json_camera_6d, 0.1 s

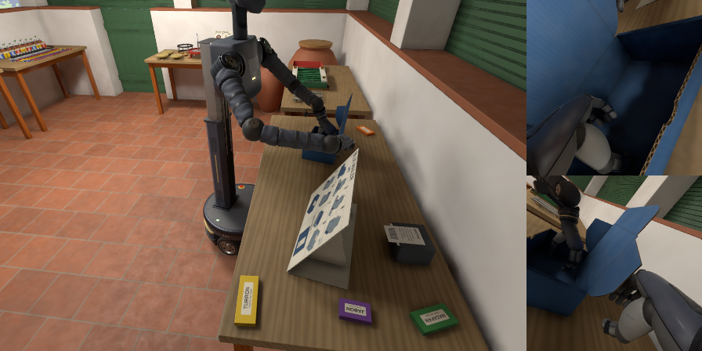R 364 -113 1323, 28 50 82, 53 -79 31, 31, tips 14 24 124, 21 70 125, 4 69 125, -12 70 122, -27 73 109. L 347 -181 1593, 0 82 58, -61 -46 65, 63, tips 15 -8 124, 21 -85 125, 4 -85 125, -13 -86 122, -28 -89 109. Base. Camera 780, 0 -82 -57
{"right": {"position": [0.364, -0.113, 1.323], "rotation": [-0.801, -0.345, 0.489, 0.529, -0.791, 0.307], "gripper": 0.031, "thumb": [0.014, 0.024, 0.124], "index": [0.021, 0.070, 0.125], "middle": [0.004, 0.069, 0.125], "ring": [-0.012, 0.070, 0.122], "little": [-0.027, 0.073, 0.109]}, "left": {"position": [0.347, -0.181, 1.593], "rotation": [-0.794, 0.348, -0.498, -0.608, -0.461, 0.647], "gripper": 0.063, "thumb": [0.015, -0.008, 0.124], "index": [0.021, -0.085, 0.125], "middle": [0.004, -0.085, 0.125], "ring": [-0.013, -0.086, 0.122], "little": [-0.028, -0.089, 0.109]}, "base": [0.000, 0.000, 0.000]}

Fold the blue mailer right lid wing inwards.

{"right": {"position": [0.364, -0.113, 1.322], "rotation": [-0.800, -0.346, 0.490, 0.530, -0.790, 0.309], "gripper": 0.031, "thumb": [0.015, 0.024, 0.124], "index": [0.021, 0.070, 0.126], "middle": [0.004, 0.070, 0.125], "ring": [-0.012, 0.070, 0.122], "little": [-0.027, 0.073, 0.109]}, "left": {"position": [0.347, -0.172, 1.599], "rotation": [-0.794, 0.349, -0.498, -0.608, -0.458, 0.648], "gripper": 0.062, "thumb": [0.015, -0.008, 0.124], "index": [0.021, -0.086, 0.125], "middle": [0.004, -0.085, 0.125], "ring": [-0.013, -0.086, 0.121], "little": [-0.028, -0.089, 0.110]}, "base": [0.000, 0.000, 0.000]}
